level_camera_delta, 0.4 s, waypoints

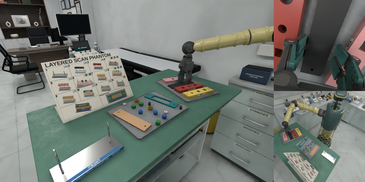R 340 396 957, 1 100 1, -41 -1 91, 62. Camera 431, -1 44 90, 100 2 0

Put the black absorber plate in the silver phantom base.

R500511500500500500500
